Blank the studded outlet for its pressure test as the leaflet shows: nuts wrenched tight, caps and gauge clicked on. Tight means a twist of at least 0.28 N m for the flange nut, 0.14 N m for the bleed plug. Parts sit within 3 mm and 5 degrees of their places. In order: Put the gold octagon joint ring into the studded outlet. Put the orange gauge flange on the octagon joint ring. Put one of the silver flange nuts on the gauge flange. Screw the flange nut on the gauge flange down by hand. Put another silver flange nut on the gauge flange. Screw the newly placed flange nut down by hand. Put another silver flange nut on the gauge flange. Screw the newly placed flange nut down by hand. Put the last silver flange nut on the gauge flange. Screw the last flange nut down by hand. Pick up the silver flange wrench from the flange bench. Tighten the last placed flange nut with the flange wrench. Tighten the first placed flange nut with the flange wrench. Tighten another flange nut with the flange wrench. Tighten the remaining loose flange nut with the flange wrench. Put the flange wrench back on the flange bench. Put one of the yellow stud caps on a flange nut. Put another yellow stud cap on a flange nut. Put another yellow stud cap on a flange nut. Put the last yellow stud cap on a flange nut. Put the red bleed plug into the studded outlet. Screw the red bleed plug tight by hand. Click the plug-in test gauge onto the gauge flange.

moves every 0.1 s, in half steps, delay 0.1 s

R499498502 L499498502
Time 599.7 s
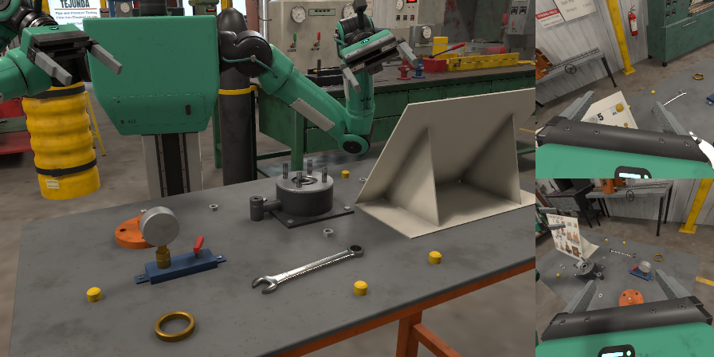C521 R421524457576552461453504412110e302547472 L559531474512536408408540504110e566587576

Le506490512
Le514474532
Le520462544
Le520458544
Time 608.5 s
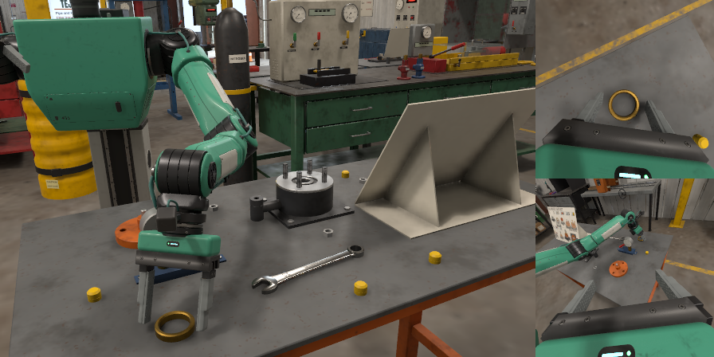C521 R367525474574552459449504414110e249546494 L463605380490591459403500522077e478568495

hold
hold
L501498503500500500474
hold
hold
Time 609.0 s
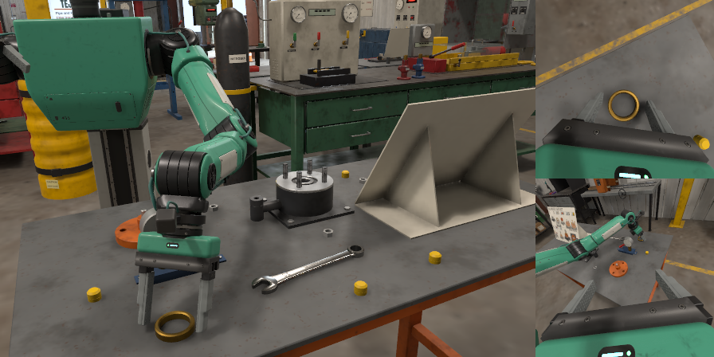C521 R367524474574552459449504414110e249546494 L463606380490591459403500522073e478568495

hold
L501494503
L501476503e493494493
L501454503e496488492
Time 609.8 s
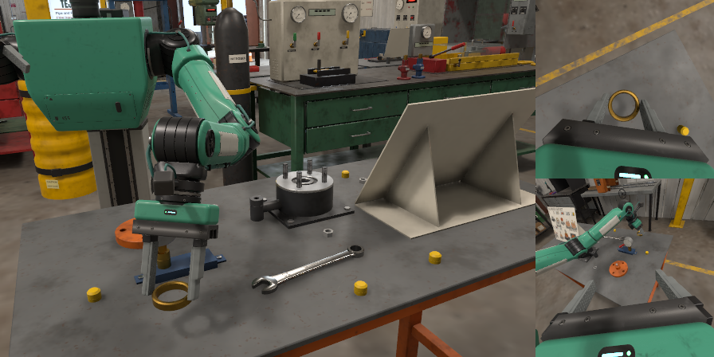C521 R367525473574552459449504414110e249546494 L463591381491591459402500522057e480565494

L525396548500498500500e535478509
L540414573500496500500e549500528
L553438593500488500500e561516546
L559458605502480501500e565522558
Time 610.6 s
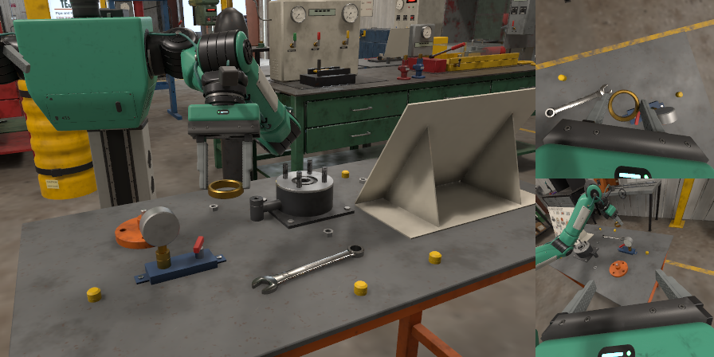C521 R367525473574552459449504414110e249546494 L483565415500590457400500501056e504566512

L563496615500478500500e580484600
L563498615502478501500e571484603
L561502613502478501500
L561502613502478501500
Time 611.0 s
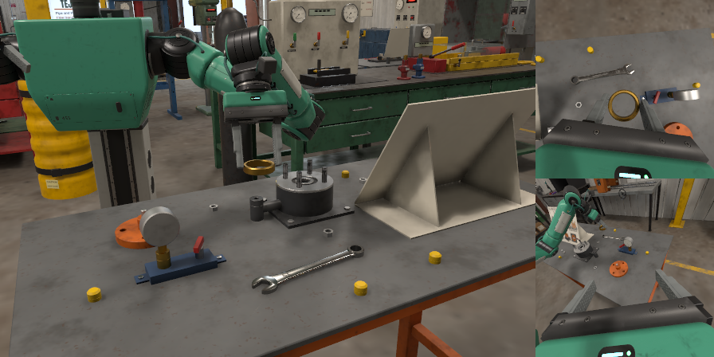C521 R368524474574552459449504414110e249546494 L496565439506590457401500485056e521564533

L561506613502476501500
L562508609503474499500
L548510590501478498500e532462603
L535510567500486500500e515482575
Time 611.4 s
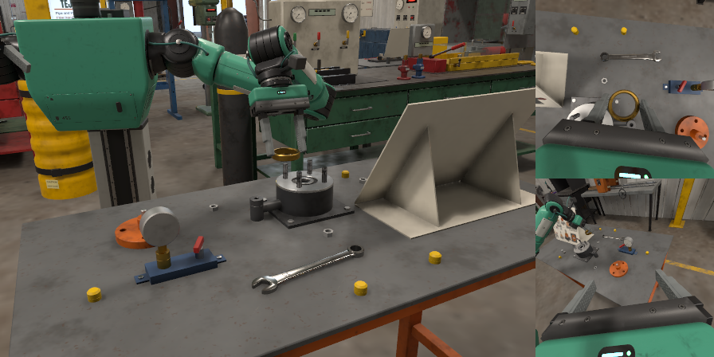C521 R368524474574552459449504414110e249547494 L510566462514590460405500468056e533557559

L530512556502488501500e514472569
L528512555502490501500
L527516557501494498500
L526524558501496498500
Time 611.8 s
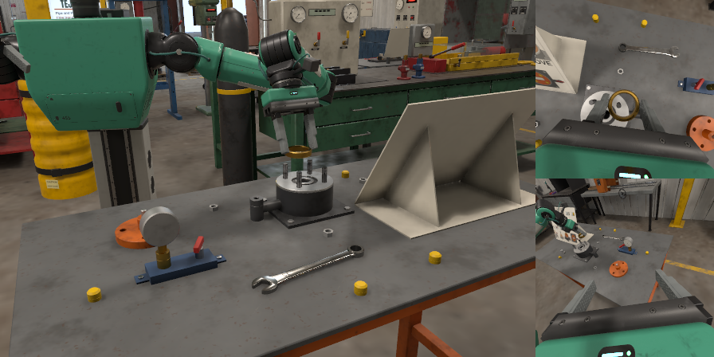C521 R368525473574552459449504414110e249547494 L516569474516591461408500460057e536551576

L528530555
L523530542500498500500
L514528529500496500500
L504516515
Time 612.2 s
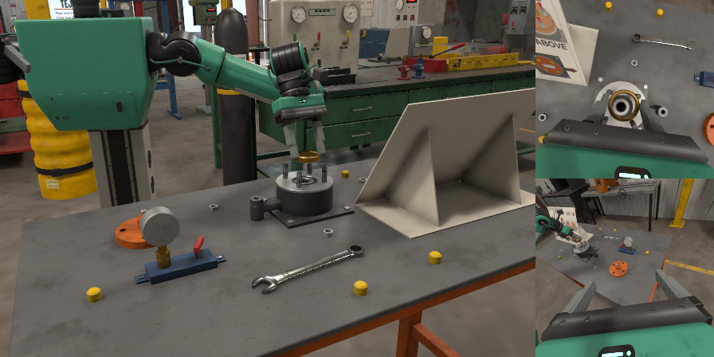C521 R368524474574552459449504414110e249547494 L522576483517591461409499459057e532563587

hold
L499498502
hold
R498498503 L495502504
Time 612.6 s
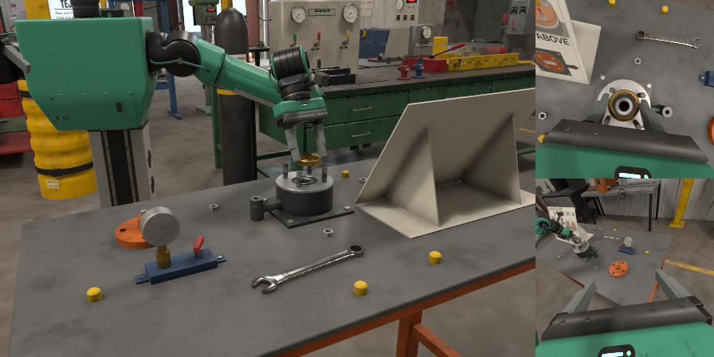C521 R368525473574552459449504414110e249547494 L522578484518591462409500458057e530566588

L490514508
L486528510
L490536508
L492538504
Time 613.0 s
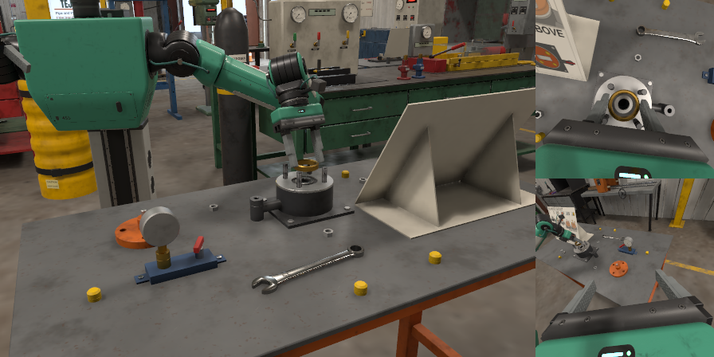C521 R368524474574552459449504414110e249546494 L521582486518591462409500458057e529568590

L496530502
L499520502
L499514502
L498510503
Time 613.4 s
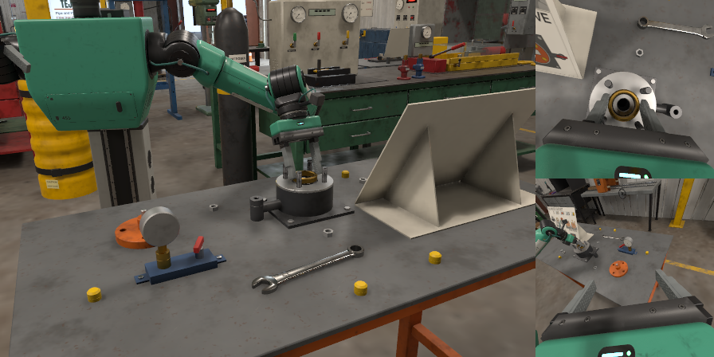C521 R368524474574552459449504414110e249546494 L520588486518591462409500458057e527571592

L498504503
hold
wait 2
L499498502500500500510
L499498502500500500508
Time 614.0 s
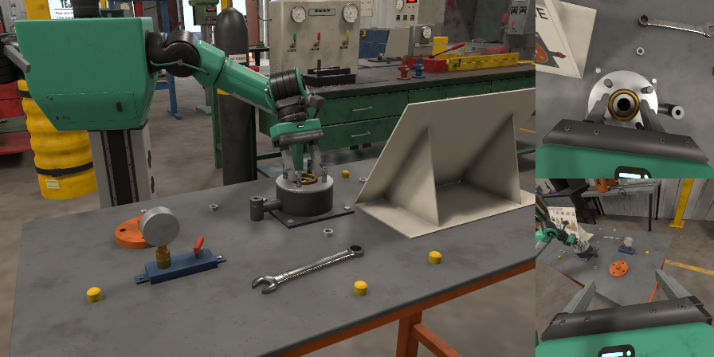C521 R368524474574552459449504414110e249546494 L520590486518591462409500458057e526572593

hold
L499482502
L499458502
L487440498498506499500
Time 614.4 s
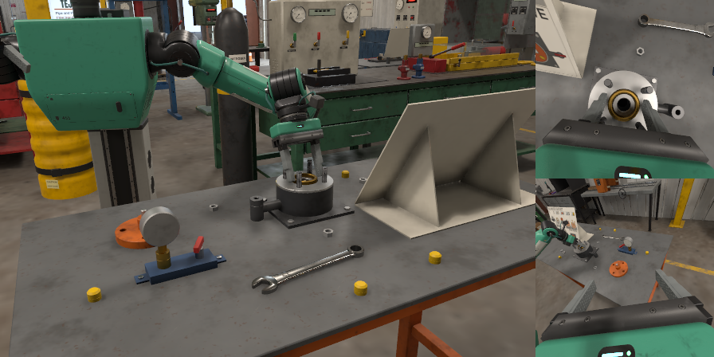C521 R368524474574552459449504414110e249547494 L520589486518591462409500458065e527571592

L470434492498512499500
L440440479498524499500
L404452464497538498496
L388468459494552498500
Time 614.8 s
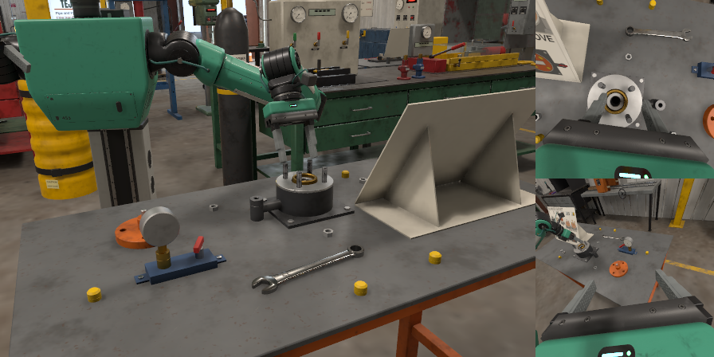C521 R368524474574552458449504414110e249546494 L514576483515590459406500466065e531564587

L387480460493564500500
L388488463492578502500
L386492465491588503500e500500447
L382498464489592505500e483542428
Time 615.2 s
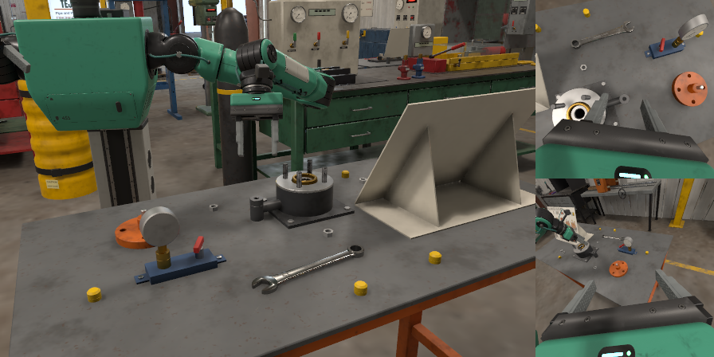C521 R368524474574552458449504414110e249546494 L490572475495588454401501511061e536552577

L379504462491594506500e469570409
L376514462491590506500e455580398
L375526464493582507500e444578393
L384534468496568507500e440568402
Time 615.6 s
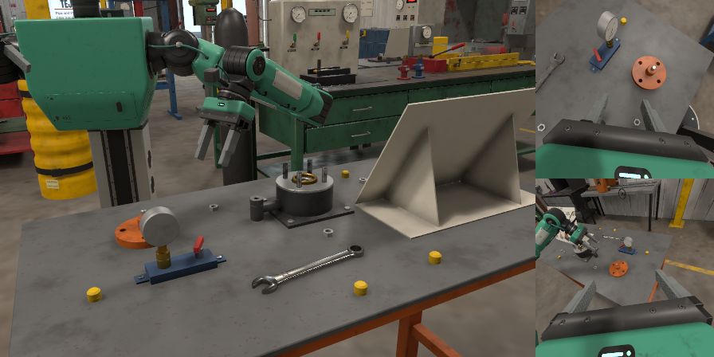C521 R368524474574552458449504414110e249546494 L466573467463585463429500571061e530564560

L394538472497554505500e440558414
L416536477498536503500
L441530484498524503500
L468516493499514502500
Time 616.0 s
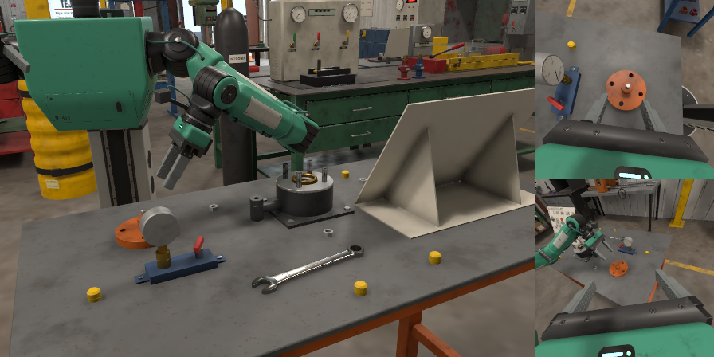C521 R368525473574552459449504414110e249546494 L445580461448583479462500592061e518576542

L488506499
hold
hold
L499500502
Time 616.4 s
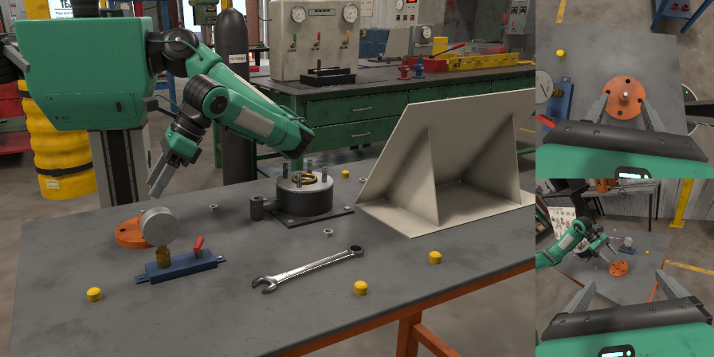C521 R368524474574552459449504414110e249546494 L439583459446582483470500595061e515578539

L490518501
L481538499499498502500
L475552498
L475556498
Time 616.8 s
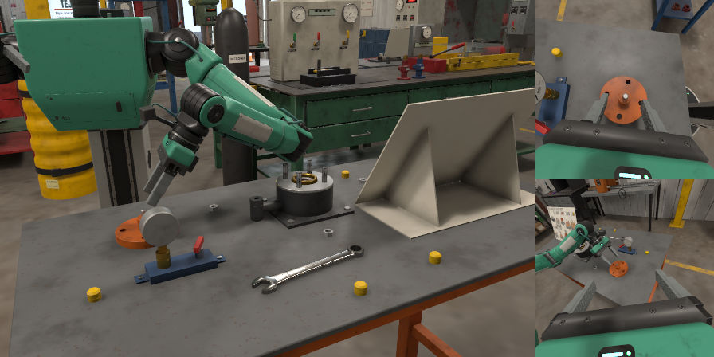C521 R367524474574552459449504414110e249546494 L437588459446582482469500595061e514580539

L479546495
L485536497
L488526499
L490524501
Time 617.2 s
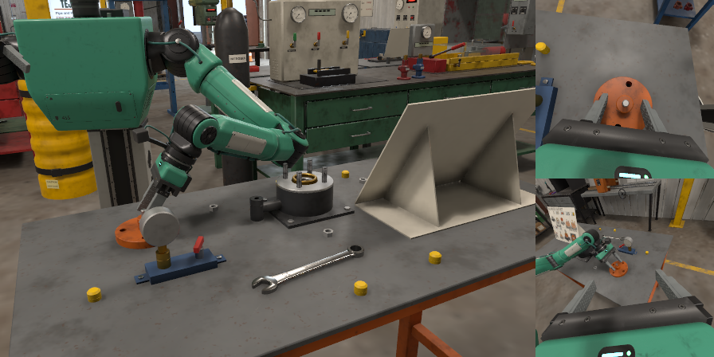C521 R367524473574552459449504414110e249546494 L433599458445582482469500595061e512584541

L494514501
hold
hold
L499498502500500500460
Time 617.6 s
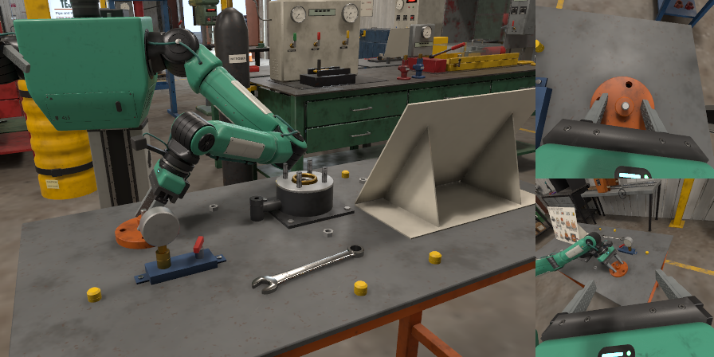C521 R367524474574552459449504414110e249546494 L432601458445582482469500595061e511586541

L499498502500500500460
L499498502500500500460
L501498503500500500469
L501494503
L501476503
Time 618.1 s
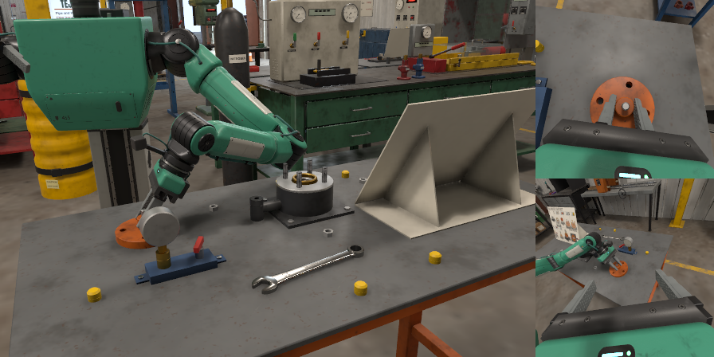C521 R367524474574552459449504414110e249546494 L432601458445582482469500595031e511586541

L504456505500498500500
L513432509499496502500e509482489
L529414517497494501500e518476498
L544410525497490501500e531468511
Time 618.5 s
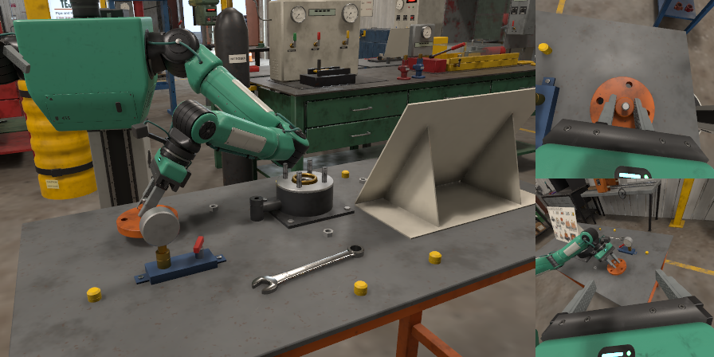C521 R368525473574552459449504414110e249546494 L434594459446582482467499594031e512584540

L552412530499488502500e540460522
L559418535499488502500e544456532
L563422535497488501500e544454539
L568430539497488501500e545452552
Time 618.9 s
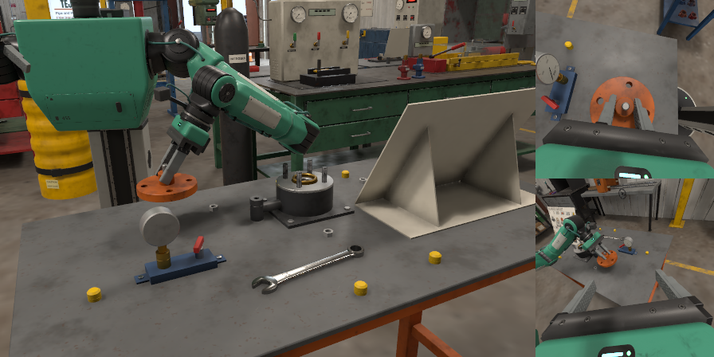C521 R368524473574552459449504414110e249546494 L445578465447582477459499591031e520576545

L571438541499486502500e545450562
L574452540500478500500e546446575
L574462540498470499500
L574470537498466499500e534446593
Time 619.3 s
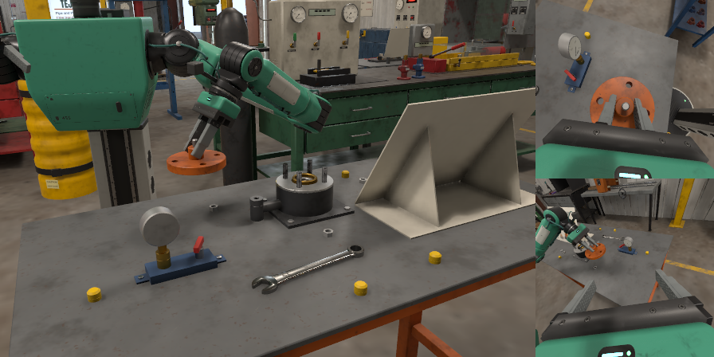C521 R368525473574552459449504414110e249546494 L461568472451582470447499585031e529565558

L573476539500466500500e517474586
L571482541500468500500e501508578
L573488542500470500500e486536568
L579490541499468502500e474554560
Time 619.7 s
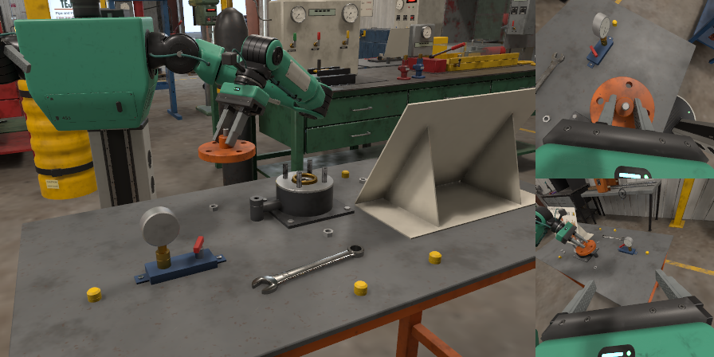C521 R368524474574552459449504414110e249546494 L477566480460582459428500569031e533560577

L584494544499464502500e467562557
L586498548500464500500e463562555
L587500549500464500500e462556549
L587500549500468500500e464548546
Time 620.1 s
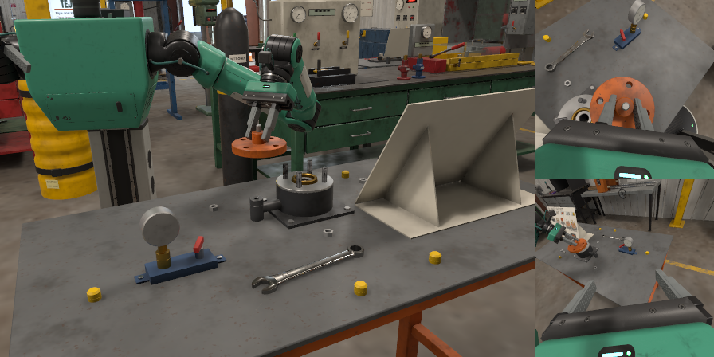C521 R368524473574552459449504414110e249546494 L493566488470582451414499551031e526573590

L585504550500476500500e467540543
L583506549500480500500e469534539
L583508549498480499500e468530536
L570506542498484499500e475522529
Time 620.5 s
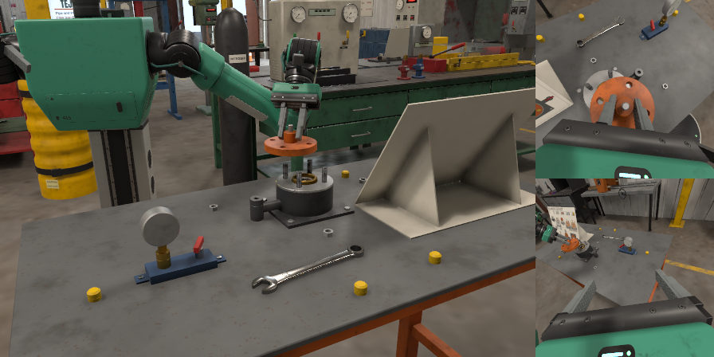C521 R368524473574552459449504414110e249546494 L514569499482582446405500532031e519581600

L553504533500488500500
L530500520500492500500
L511494509
L499490504
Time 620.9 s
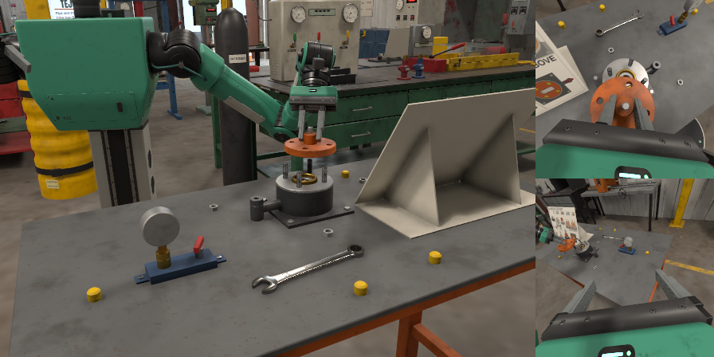C521 R368524474574553459449504414110e249547494 L524572504486582445403500524031e514585605

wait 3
L497488505
L495486504
hold
L495488504
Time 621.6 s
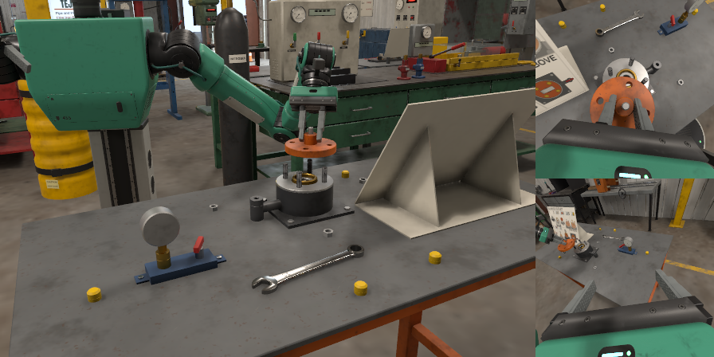C521 R368524473574553459449504414110e249546494 L524572504486582445403500524031e514585605

hold
hold
L492488483497500501500
L485488461
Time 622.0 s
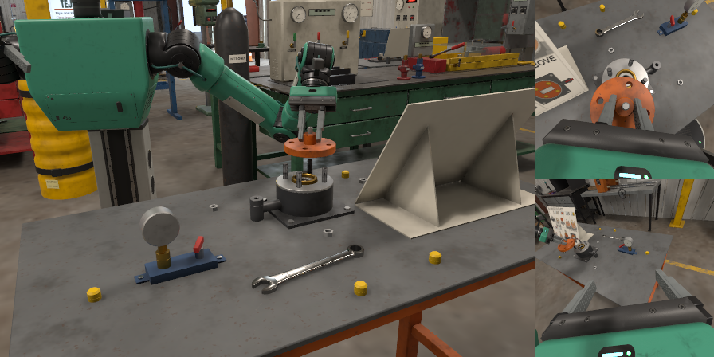C521 R368524474574553459449504414110e249546494 L524572504486582445403500524031e514585605

L482486447
L482486444
L481486446
L484488453498502499500
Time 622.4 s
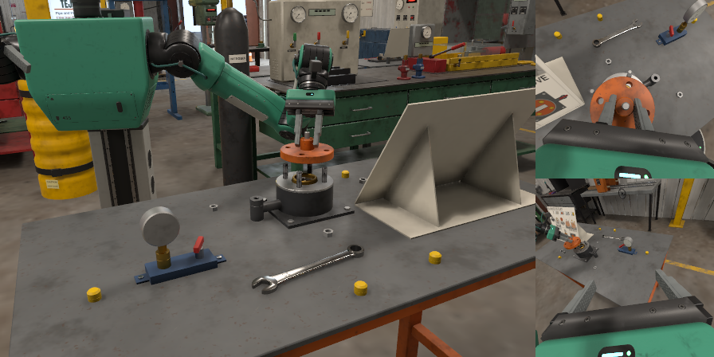C521 R368525473574553459449504414110e249546494 L520572491486582444403500524031e519581599

L490494469
L492500487
L496504499
L498502503
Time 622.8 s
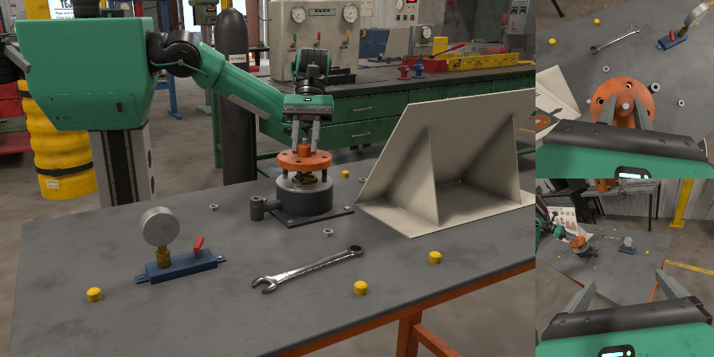C521 R368525473574553459449504414110e249546494 L519574485486582444403500525031e522578595

L497500505
L497498505
L497494505
hold
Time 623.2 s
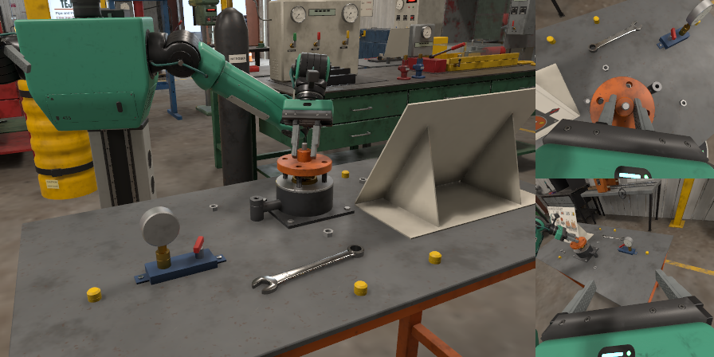C521 R368525473574553459449504414110e249546494 L519577485486582444403500525031e522579595

hold
L497498505
L497508505
L497512505
L498508503
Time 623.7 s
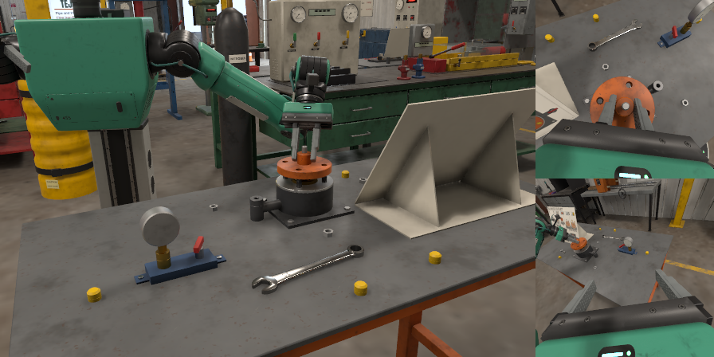C521 R368525473574553459449504414110e248546494 L519578485486582444403500525031e521580596

L498504503
L497500505
L497498505
L497498505
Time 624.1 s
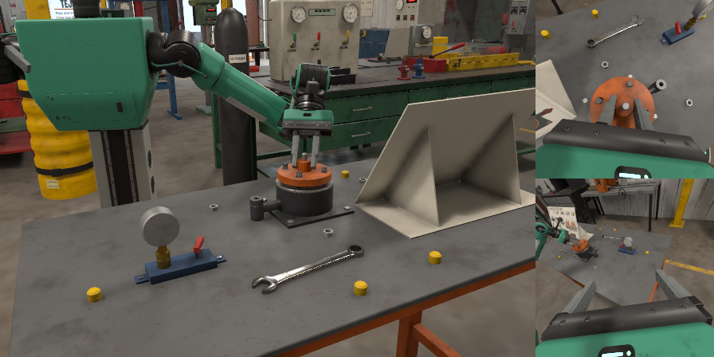C521 R368525473574553459449504414110e249546494 L519583485486582444403500525031e519582597

hold
hold
L497488505
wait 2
L498488503
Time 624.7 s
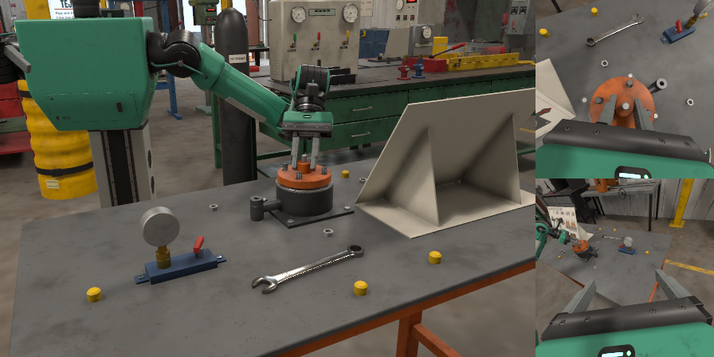C521 R368525473574553459449504414110e249546494 L518583485486582444403500525031e519582597

L497496501500500500517
hold
L497500505500500500500
hold
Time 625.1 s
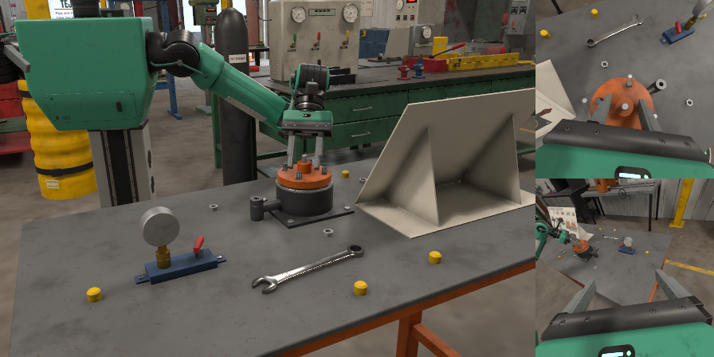C521 R367524474574552458449504414110e249546494 L518583485486582444403500525048e519581597

L499498504
L501484510
L502472516
L503460521
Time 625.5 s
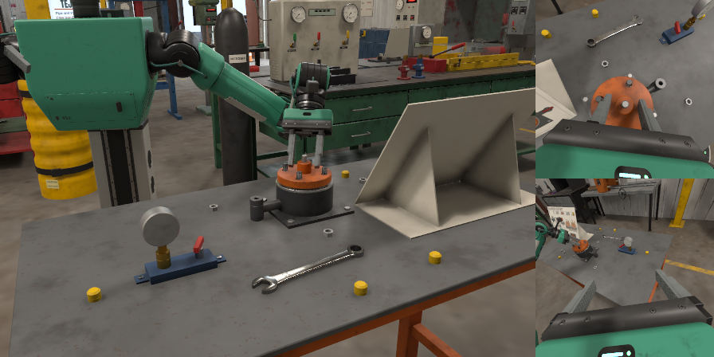C521 R368525474574552459449504414110e249547494 L519581486486581444403500525048e519582598

L503458521
L500466517
L501476510
hold
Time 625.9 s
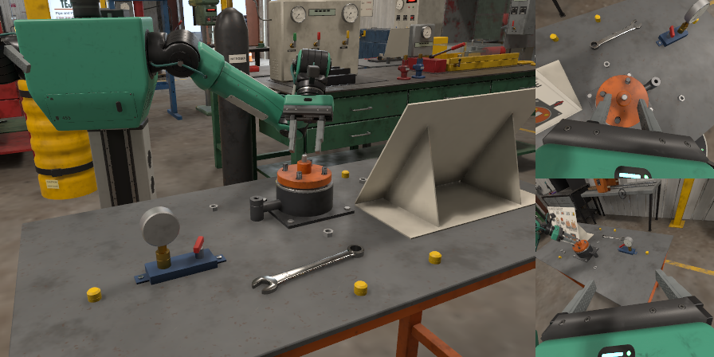C521 R368524474574552459449504414110e249547494 L519575489486582444403500525048e520580598

hold
L498498503
hold
Le505492503
Le514472514
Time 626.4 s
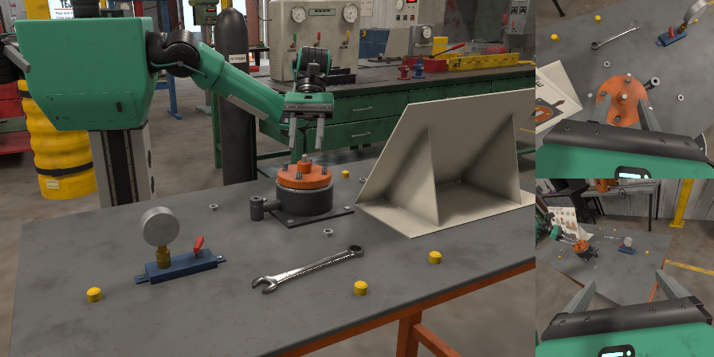C521 R368525474574552459449504414110e249547494 L520573490486582444403500525048e521580598

L499496502e520456523
Le521450526
Le519450525
Le518450524
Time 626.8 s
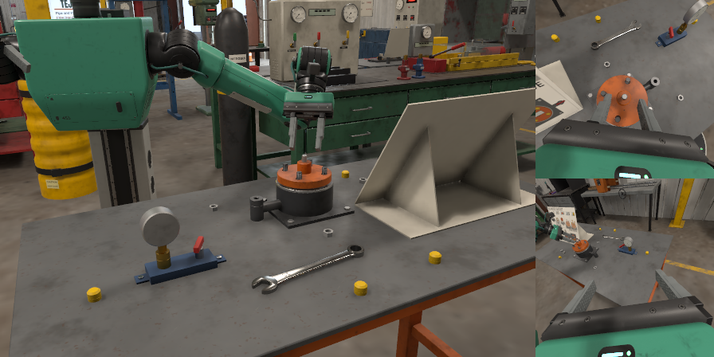C521 R368524474574552459449504414110e249547494 L520573490486582444403500525048e524572602

hold
hold
hold
L478490500506490499500
